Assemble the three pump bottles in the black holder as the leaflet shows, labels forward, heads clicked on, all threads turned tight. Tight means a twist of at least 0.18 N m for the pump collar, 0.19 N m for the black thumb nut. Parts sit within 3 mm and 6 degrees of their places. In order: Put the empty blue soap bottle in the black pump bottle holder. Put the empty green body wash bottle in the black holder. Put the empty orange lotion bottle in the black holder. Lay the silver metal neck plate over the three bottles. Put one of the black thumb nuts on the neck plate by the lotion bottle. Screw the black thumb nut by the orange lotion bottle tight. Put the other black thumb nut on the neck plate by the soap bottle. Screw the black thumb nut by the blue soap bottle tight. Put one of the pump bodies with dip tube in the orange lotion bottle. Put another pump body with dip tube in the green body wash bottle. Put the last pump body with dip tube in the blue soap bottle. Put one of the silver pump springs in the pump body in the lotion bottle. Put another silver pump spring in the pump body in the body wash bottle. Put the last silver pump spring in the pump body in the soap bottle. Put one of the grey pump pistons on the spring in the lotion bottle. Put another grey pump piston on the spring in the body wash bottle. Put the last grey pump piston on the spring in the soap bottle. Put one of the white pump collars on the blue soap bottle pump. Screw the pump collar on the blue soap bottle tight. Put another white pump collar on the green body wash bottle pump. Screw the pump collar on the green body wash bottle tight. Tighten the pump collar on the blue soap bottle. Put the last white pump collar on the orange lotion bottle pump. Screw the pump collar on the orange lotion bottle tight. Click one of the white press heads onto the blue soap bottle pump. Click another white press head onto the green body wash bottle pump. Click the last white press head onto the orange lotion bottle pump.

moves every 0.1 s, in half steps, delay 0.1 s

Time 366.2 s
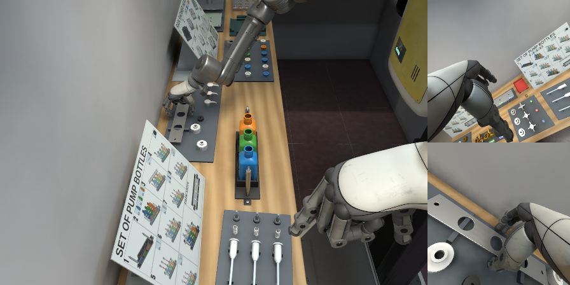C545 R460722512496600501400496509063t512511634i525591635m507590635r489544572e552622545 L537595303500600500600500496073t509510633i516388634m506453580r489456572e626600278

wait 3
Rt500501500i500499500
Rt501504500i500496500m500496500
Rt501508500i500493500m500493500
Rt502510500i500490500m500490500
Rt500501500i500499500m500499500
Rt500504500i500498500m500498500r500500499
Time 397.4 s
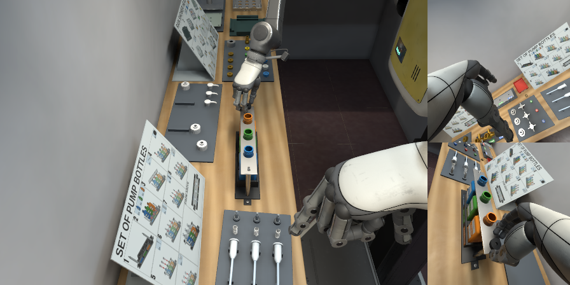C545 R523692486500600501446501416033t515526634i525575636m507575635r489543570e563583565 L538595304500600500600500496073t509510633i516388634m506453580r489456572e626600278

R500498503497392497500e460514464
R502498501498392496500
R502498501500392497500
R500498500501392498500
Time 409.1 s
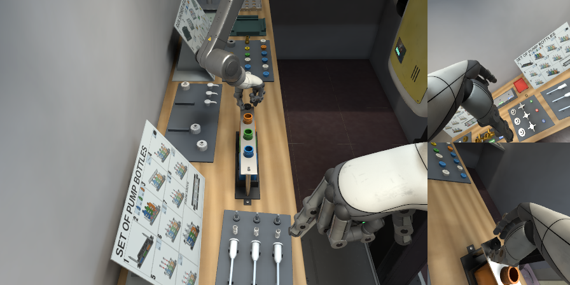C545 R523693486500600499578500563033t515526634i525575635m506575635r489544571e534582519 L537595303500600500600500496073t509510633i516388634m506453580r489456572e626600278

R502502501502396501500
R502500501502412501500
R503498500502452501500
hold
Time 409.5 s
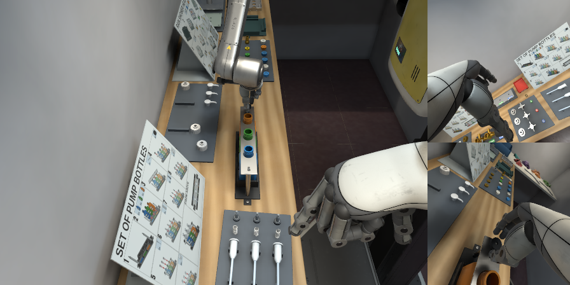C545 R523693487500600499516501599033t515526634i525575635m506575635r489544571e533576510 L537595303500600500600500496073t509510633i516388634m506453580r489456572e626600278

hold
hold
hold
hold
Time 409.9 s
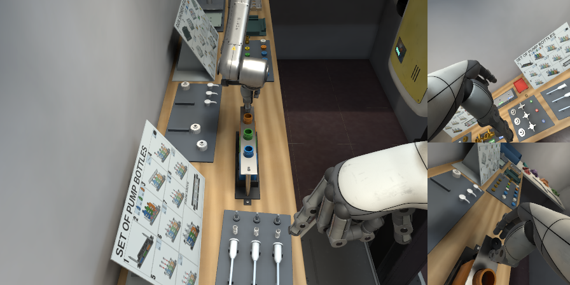C545 R523693487500600500510500600033t515526634i525575635m506575635r489544571e533575509 L537595304500600500600500496073t509510633i516388634m506453580r489456572e626600278

hold
hold
hold
hold
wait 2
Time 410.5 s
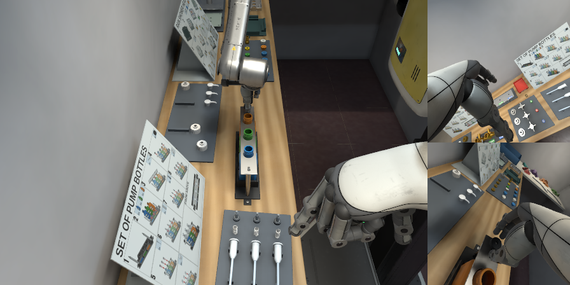C545 R523693486500600500510500600033t515526634i525575635m506575635r489544571e533575509 L537595303500600500600500496073t509510633i516388634m506453580r489456572e626600278

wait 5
Rt500502500i500499500m500498500
Rt501504500i500496500m500495500
hold
Rt501504500i500496500m500495500
Rt500499500i500496500m500496500
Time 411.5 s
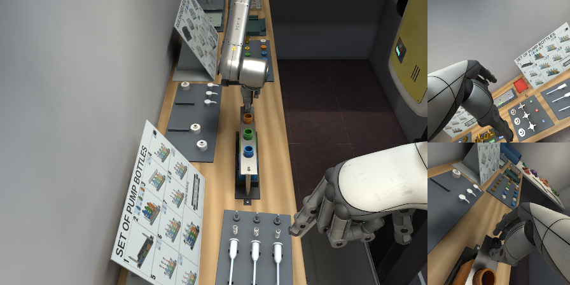C545 R523693486500600500510500600026t515529634i526572635m506571635r489544571e533575509 L537595303500600500600500496073t509510633i516388634m506453580r489456572e626600278

Ri500496500
Rt500501500i500501500m501500500
Rt501508499i500499500m500498499r500500499
Rt501515497i499496499m500495498r500500497
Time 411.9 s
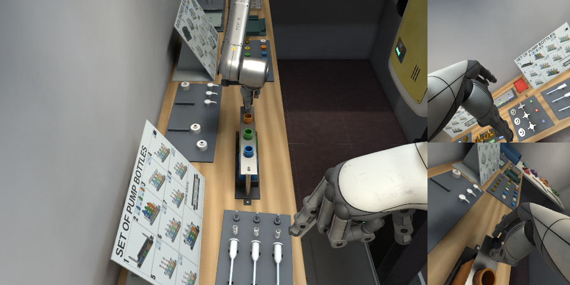C545 R523693486500600500510500600023t515528634i526568635m507567635r489544571e533575509 L537595303500600500600500496073t509510633i516388634m506453580r489456572e626600278

Rt502517495i499493498m499493497
R502498504500514500500t501516495i499495498r500500497
R503498503500552500500t501516495r500500497
R505498504500588500500t501515496r500500497
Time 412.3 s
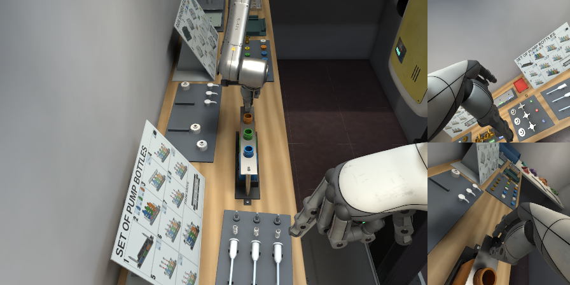C545 R523693486500600500519500598019t516532634i525567635m506566634r489544568e533578511 L538595303500600500600500496073t509510633i516388634m506453580r489456572e626600278

R505498504500604500500t501515496i499494499r500500497e505538538
R505498504498606499500t501516496i499493498m500494498r500501497
R504498501497606500500t501516495r500501497
R504498501499606502500t501516495r500501497
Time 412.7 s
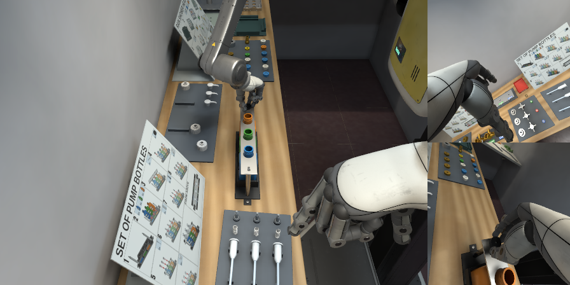C545 R523693486500600500575500566018t516532634i525567635m506565634r489544564e534583518 L537595303500600500600500496073t509510633i516388634m506453580r489456572e626600278

R503498503500606500500t501516495i499494498r500501497
R503498503498606499500t501516495e527520573
R504498501497606500500t501517495r500501499
R506498502497606500500t500516495r500501499
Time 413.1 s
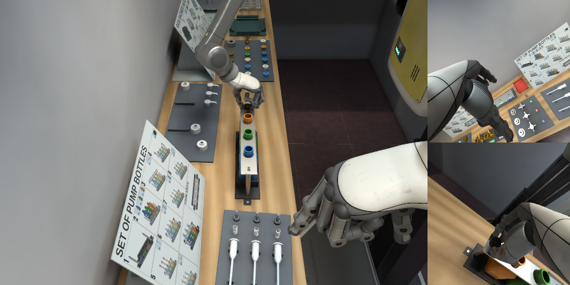C545 R523693486500600501598500482018t515532634i525567635m506565634r489545561e541589537 L537595303500600500600500496073t509510633i516388634m506453580r489456572e626600278

R505498504497606500500t500517495m500496498
R504498501499606502500t500517495
R504498501499606502500t500517495
R504498501497606500500t500517495
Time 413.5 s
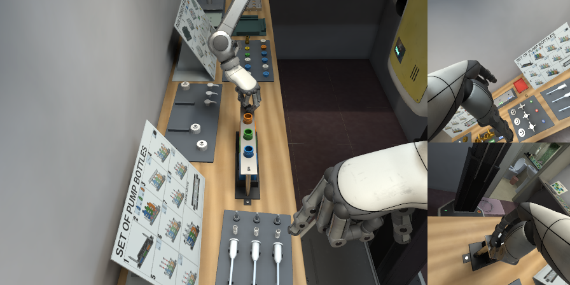C545 R523693486500600501564501424018t515532634i525567634m506564634r489546560e549590550 L537595304500600500600500496073t509510633i516388634m506453580r489456572e626600278

R504498501497606500500t500517495e556490561
R504498501497608500500t500517495
R504498501499608502500t500517495
R506498500499606502500t500517495
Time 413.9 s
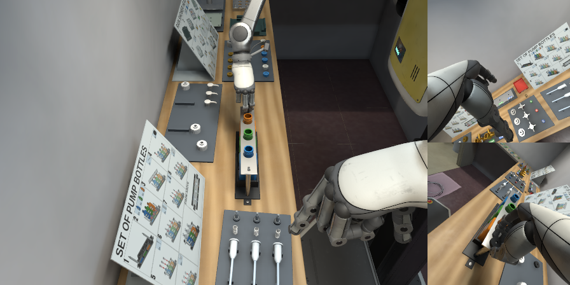C545 R522693486501600501480501402018t515532634i525567634m506565634r489546560e562585564 L537594304500600500600500496073t509510633i516388634m506453580r489456572e626600278

R504498498499606502500t500516495
R503498497499606502500t500516495e491504492
R503498497500606503500t500517495e496542502
R504498501502606501500t500518495i499496499
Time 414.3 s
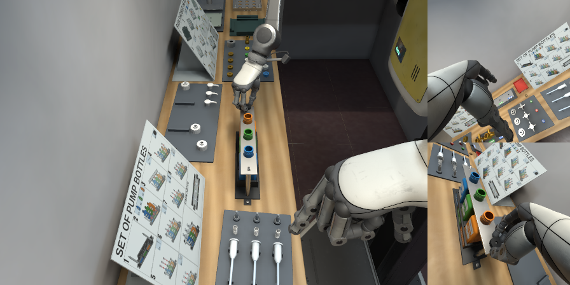C545 R522693486501600499416500446018t515531634i525566634m506564634r489546560e562586564 L537594304500600500600500496073t509510633i516388634m506453580r489456572e626600278

R504498501503606500500t500518495
R504498498503604500500t499516495i499494498e452552449
R504500498504604501500t499516495
R501500498504606501500t499516495e448552432
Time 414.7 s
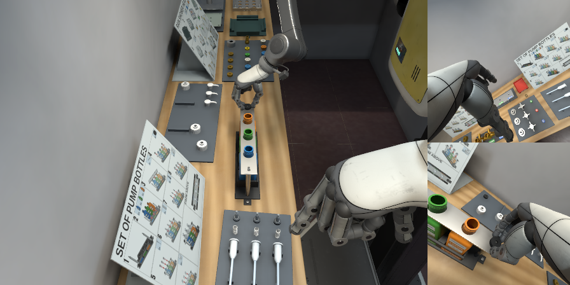C545 R523693487501600498402501521018t516532634i525567635m506565634r489546560e554598555 L538594304500600500600500496073t509510633i516388634m506453580r489456572e626600278

R503498500503606500500t499516495
R503498500503592500500t499516495e464540438
R503498500504552501500t499515495
R503498500503518500500t499515495
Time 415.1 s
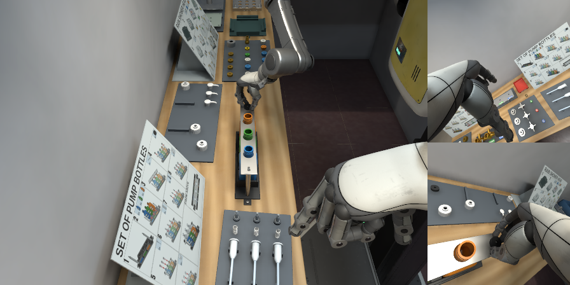C545 R523693486500600499439501579018t516532634i525568635m506565634r489546560e547605545 L537595303500600500600500496073t509510633i516388634m506453580r489456572e626600278

R502498501t498515496
Rt498514496
Rt498515496
Rt498515495
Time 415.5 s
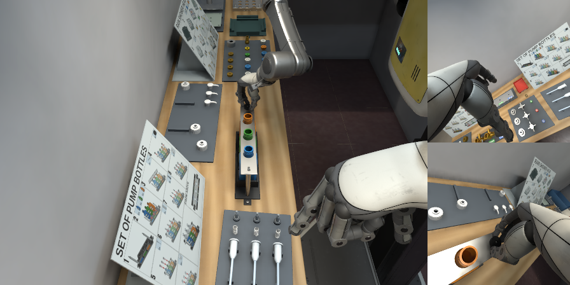C545 R523693486501600500442501581018t516533634i525568635m506566634r489546560e547606544 L538595303500600500600500496073t509510633i516388634m506453580r489456572e626600278

Rt498515495
Rt498515495
Rt498515496
Rt498514496
Rt497514496
Rt497515495
Rt497515495
Rt497515495
Rt498512497i499494499m501496499
R502498501500498500500t499504499i500498500m500498500
R502498501500494500500t500499500i500501500m499500500
R502498501499490502500m499500500
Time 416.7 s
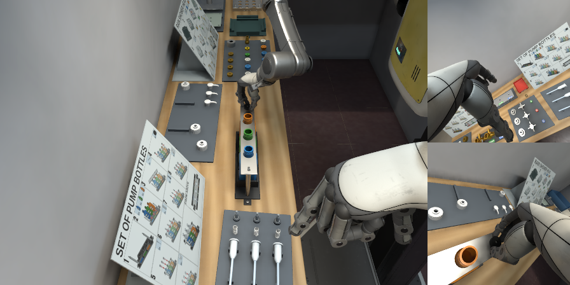C545 R523693486501600500442500581019t516532634i525568635m507566635r489546560e547606544 L537595303500600500600500496073t509510633i516388634m506453580r489456572e626600278

R502498501499482502500t500499500m500501500
R502496501500450500500i500501500
R502494501500418500500t500498500i500503500m501503500e525458545
R503494503499402502500t499496500i500504500m500504499
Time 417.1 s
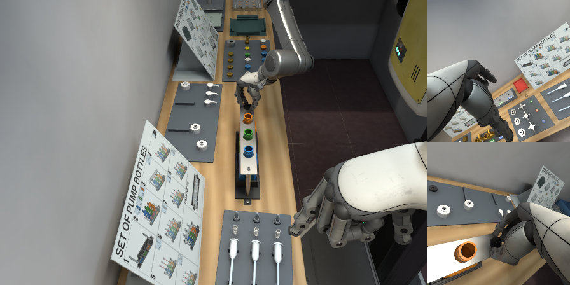C545 R523693486501600500426500568022t515531634i525570635m506568635r489546560e549604548 L537595303500600500600500496073t509510633i516388634m506453580r489456572e626600278

R503494503497396500500i500502500m500505499e549448565
R503496503497396500500t500498500i500501500r500499502
R502496501497396500500i500501500m500503501r500499505e548448554
R502498501497396500500i500502500m501502501r500497507
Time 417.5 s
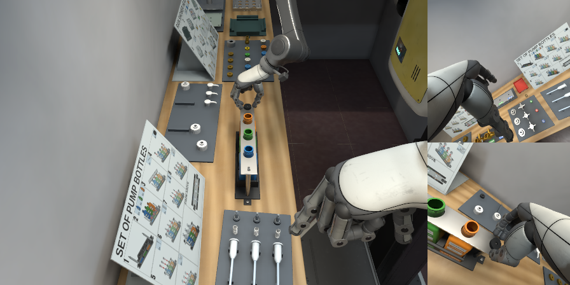C545 R523692486500600501400500499029t515527634i525573635m506573634r489546560e557593560 L538594304500600500600500496073t509510633i516388634m506453580r489456572e626600278

R502498504497398500500t500499500m501502501r500498507
R502498504496398499500r500499506
R503498503497396497500
R503496503497396497500r500500502
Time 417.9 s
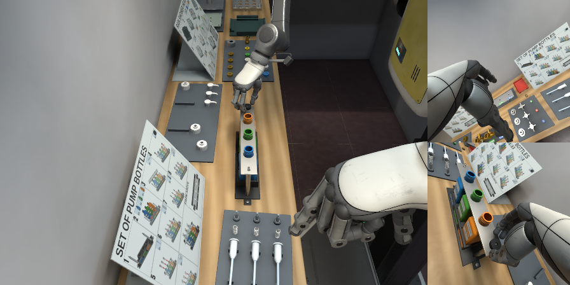C545 R523692486500600501437500422032t515526634i525575635m507575635r489543569e564584565 L538595303500600500600500496073t509510633i516388634m506453580r489456572e626600278

R502498501498398499500r500500501e469498471
R500498503498398499500
R502498504500398497500
R502498501500398497500
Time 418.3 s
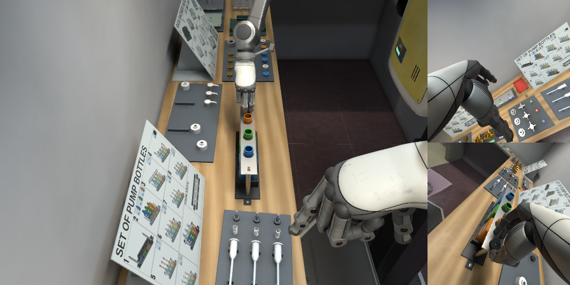C545 R523692486499600500510500401032t515526634i525575635m507575635r489543571e556584558 L537595304500600500600500496073t509510633i516388634m506453580r489456572e626600278

R503498500500398497500
R502498501501396498500
R502498501501396498500
R501498498501398498500
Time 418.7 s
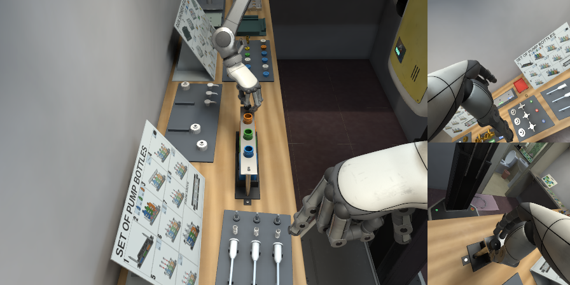C545 R523692486499600499571500429032t515526634i525575635m507575635r489544571e547585547 L537595304500600500600500496073t509510633i516388634m506453580r489456572e626600278

R501498498503398500500
R502498501503398500500e460504417
R502496501503398500500
R502500501503398500500
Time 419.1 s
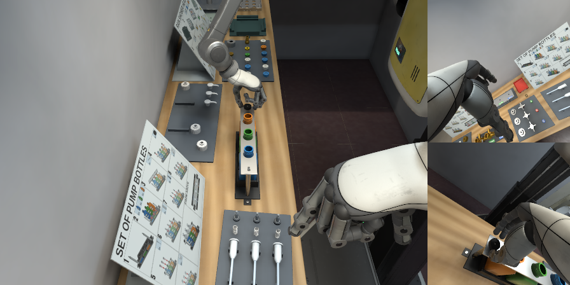C545 R523692486500600499600500508032t515526634i525575635m507575635r489544571e537585527 L537595303500600500600500496073t509510633i516388634m506453580r489456572e626600278

R502502501503396500500
R502502501503396500500
R502500501502396501500
R503500503502398501500
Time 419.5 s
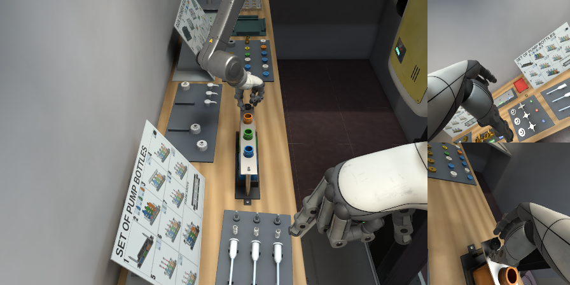C545 R523693486501600499572500570032t515526634i525575635m507575635r489544571e534581517 L537595303500600500600500496073t509510633i516388634m506453580r489456572e626600278

R502502501502402501500e495484469
R503500500502436501500
R503500500500476500500
R502500501
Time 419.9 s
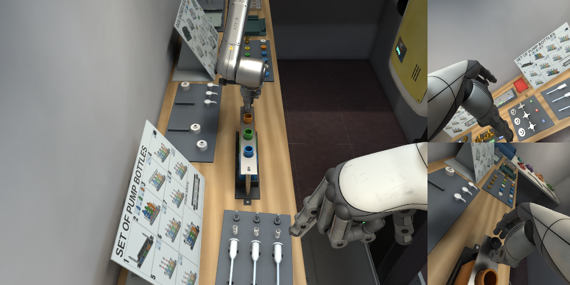C545 R523693486500600500513500599032t515526634i525575635m507575635r489544571e533577510 L538595303500600500600500496073t509510633i516388634m506453580r489456572e626600278

hold
hold
hold
hold
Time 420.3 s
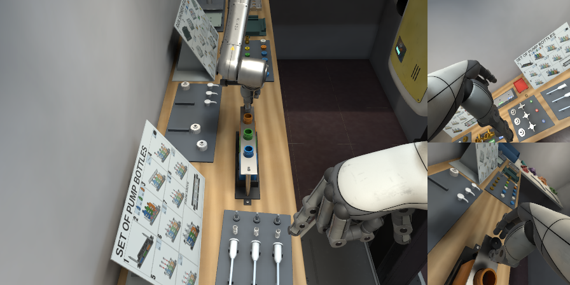C545 R523693486501600500512500599032t515526634i525575635m507575635r489544571e533577510 L537595303500600500600500496073t509510633i516388634m506453580r489456572e626600278

hold
hold
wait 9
Rt500501500i500499500m500498500
Rt501504500i500497500m500495500
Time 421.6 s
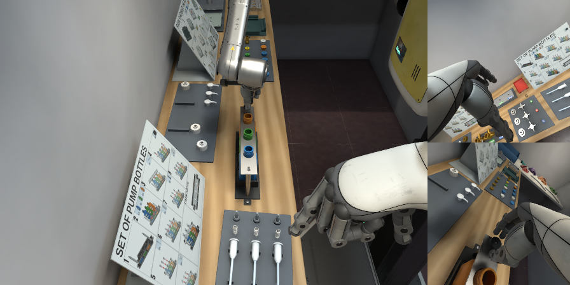C545 R523693486501600500513500599032t515526634i525575635m507575635r489544571e533577510 L537595303500600500600500496073t509510633i516388634m506453580r489456572e626600278

hold
Rt501504500i500497500m500495500
Rt500503500i500497500m500496500
Rt500498500i500497500
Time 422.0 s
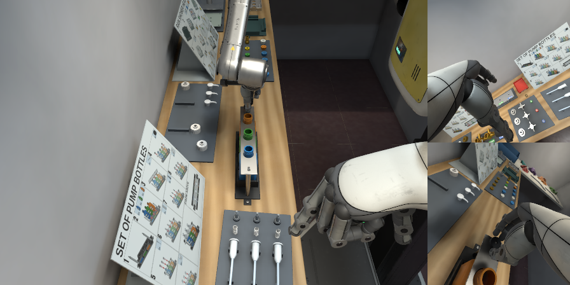C545 R523693486501600500513500599024t515530634i525571635m507569635r489544571e533577510 L537595303500600500600500496073t509510633i516388634m506453580r489456572e626600278

Ri500497500
Rt500501500i500501500
Rt501508499i500499500m500497499r500500499
Rt500500501i500501500m500499500r501500500
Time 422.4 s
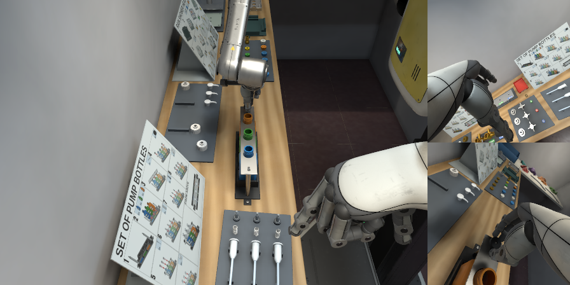C545 R523693486501600500513500599022t515530634i525570635m507567635r489544571e533577510 L537595303500600500600500496073t509510633i516388634m506453580r489456572e626600278

Rt500499500i500497500r500500501
Rt500506499i500499500m500498499r500500501
Rt501514497i499496499m500494498r500500497
Rt502518495i499494498m499492497
R503498503502514501500t501517495
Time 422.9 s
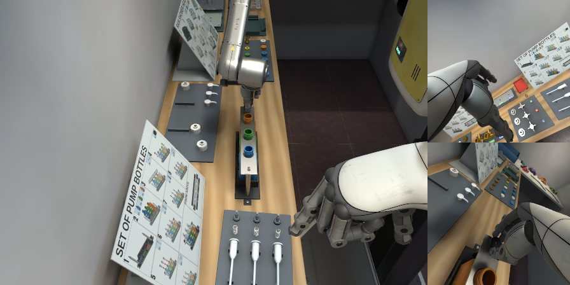C545 R523693486501600500513500599019t515531634i525568635m507565635r489544570e533577510 L537595303500600500600500496073t509510633i516388634m506453580r489456572e626600278

R503498503502554501500t501517495i499493498m499492497r500500497
R503500505500588500500t501517495m500492497r500500497
R503500505498602499500t501517495r500500497
R505500504500606500500t501517495r500501497
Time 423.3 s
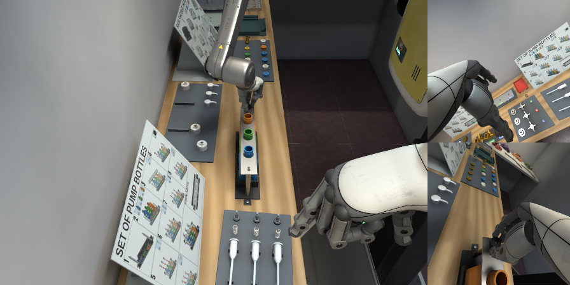C545 R523693486500600500555500583018t515532634i525567635m506564635r489544566e533581514 L537595303500600500600500496073t509510633i516388634m506453580r489456572e626600278

R505500504499606502500t501516495i500495498m500493497r500501497
R503500503499606502500t501516496i500495499r500501497e521530562
R503500503498606499500t501515496i500496499m500494498
R503498503498606499500t501515496i499496499r500501498
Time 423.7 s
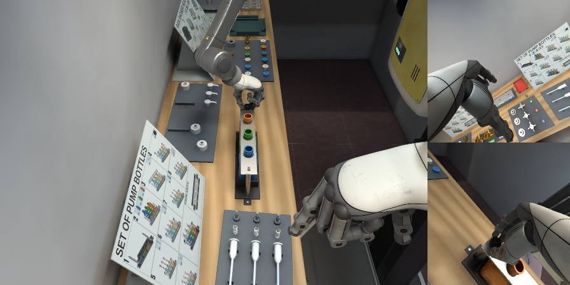C545 R523694486500600501598500519018t515531634i526566635m507564635r489545562e536588526 L537595303500600500600500496073t509510633i516388634m506453580r489456572e626600278

R505500504499604502500t500515496
R505500504499606502500t500513496i499497499r499501499e544510582
R505500504497606500500t500513497m499495498r499501499
R505500504497606500500t500512497i500498499
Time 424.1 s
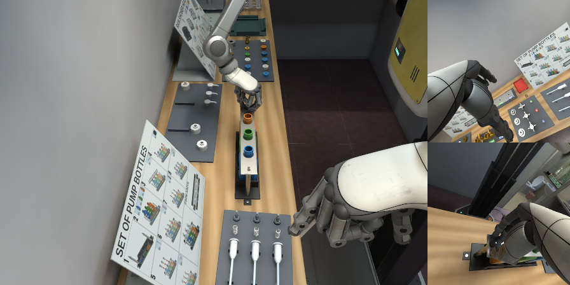C545 R523694486500600501582500443018t515531634i525566635m507564635r489546560e544591543 L537595303500600500600500496073t509510633i516388634m506453580r489456572e626600278

R505500504499606502500t500513497
R505500504499606502500t500514496m500495498
R505500504497606500500t500514496i499496499
R504500501497606500500t500514496m500494497
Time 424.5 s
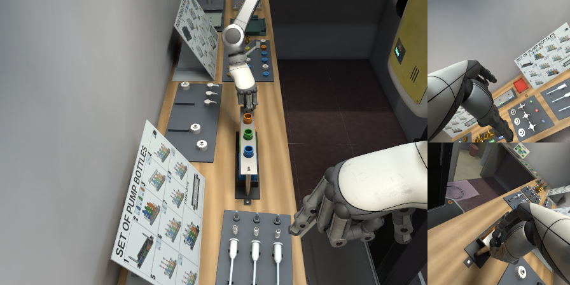C545 R522694486501600501507501400018t515532634i526567634m506565635r488546560e559589562 L537595304500600500600500496073t509510633i516388634m506453580r489456572e626601278

R504500501499606502500t500515496i499495499m500493497
R504498501499606502500t500516496
R504498498499606502500t500516495m500492497e488470487
R503498500499606502500t500516495e492508494
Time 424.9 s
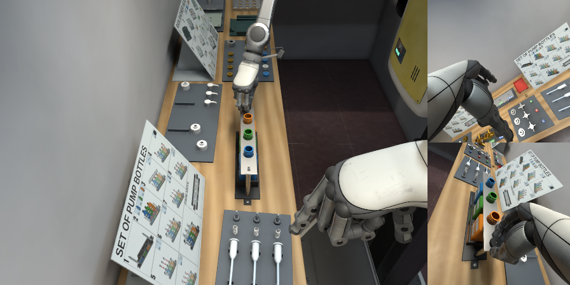C545 R522694486501600499433500425018t515531634i525566635m507564635r488546560e561582563 L538594304500600500600500496073t509510633i516388634m506453580r489456572e626600278

R503500500502604501500t500515496i499497499m500494498e500552506
R506500502503604503500t500515496m500495498
R506500502504606501500t500514496
R504500501503606500500t499513497e453556450
